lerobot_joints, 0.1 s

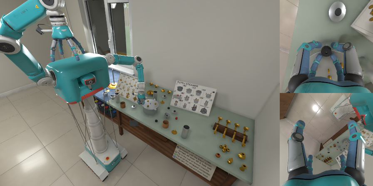R joints 150 56 -107 69 143 -115 -46, 365 -209 786, 0 0 -100, 0 100 0, 126, tips 0 -73 123, 72 0 123, 0 72 123, -72 0 123. L joints 35 74 -73 108 -115 57 -148, 330 406 111, 0 0 -100, -96 26 0, 37, tips 0 25 123, 25 0 123, 0 -25 123, -25 0 123. Torso joints 601. Base. Camera 1002 -485 970, -51 66 -55, 79 61 0
{"right_j1.pos": 149.6, "right_j2.pos": 55.6, "right_j3.pos": -106.6, "right_j4.pos": 68.5, "right_j5.pos": 143.2, "right_j6.pos": -115.1, "right_j7.pos": -46.2, "right_grip.pos": 100, "right_thumb_x.pos": 0.0, "right_thumb_y.pos": -72.6, "right_thumb_z.pos": 123.2, "right_index_x.pos": 72.4, "right_index_y.pos": 0.0, "right_index_z.pos": 123.3, "right_middle_x.pos": 0.0, "right_middle_y.pos": 72.4, "right_middle_z.pos": 123.3, "right_ring_x.pos": -72.4, "right_ring_y.pos": 0.0, "right_ring_z.pos": 123.3, "left_j1.pos": 35.4, "left_j2.pos": 74.4, "left_j3.pos": -73.2, "left_j4.pos": 107.9, "left_j5.pos": -115.0, "left_j6.pos": 57.3, "left_j7.pos": -147.8, "left_grip.pos": 29, "left_thumb_x.pos": 0.0, "left_thumb_y.pos": 24.7, "left_thumb_z.pos": 122.9, "left_index_x.pos": 24.9, "left_index_y.pos": 0.0, "left_index_z.pos": 123.1, "left_middle_x.pos": 0.0, "left_middle_y.pos": -25.3, "left_middle_z.pos": 123.3, "left_ring_x.pos": -24.6, "left_ring_y.pos": 0.0, "left_ring_z.pos": 123.0, "t1.pos": 600.8, "forward.pos": 0.0, "left.pos": 0.0, "turn_left.pos": 0.0}

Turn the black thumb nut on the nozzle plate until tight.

{"right_j1.pos": 149.6, "right_j2.pos": 55.6, "right_j3.pos": -106.6, "right_j4.pos": 68.5, "right_j5.pos": 143.2, "right_j6.pos": -115.1, "right_j7.pos": -46.2, "right_grip.pos": 100, "right_thumb_x.pos": 0.0, "right_thumb_y.pos": -72.5, "right_thumb_z.pos": 123.2, "right_index_x.pos": 72.3, "right_index_y.pos": 0.0, "right_index_z.pos": 123.3, "right_middle_x.pos": 0.0, "right_middle_y.pos": 72.3, "right_middle_z.pos": 123.3, "right_ring_x.pos": -72.3, "right_ring_y.pos": 0.0, "right_ring_z.pos": 123.3, "left_j1.pos": 35.2, "left_j2.pos": 74.4, "left_j3.pos": -72.9, "left_j4.pos": 108.2, "left_j5.pos": -115.1, "left_j6.pos": 57.5, "left_j7.pos": -145.7, "left_grip.pos": 29, "left_thumb_x.pos": 0.0, "left_thumb_y.pos": 24.7, "left_thumb_z.pos": 123.1, "left_index_x.pos": 25.5, "left_index_y.pos": 0.0, "left_index_z.pos": 123.2, "left_middle_x.pos": 0.0, "left_middle_y.pos": -25.7, "left_middle_z.pos": 123.0, "left_ring_x.pos": -24.7, "left_ring_y.pos": 0.0, "left_ring_z.pos": 123.0, "t1.pos": 600.8, "forward.pos": 0.0, "left.pos": 0.0, "turn_left.pos": 0.0}
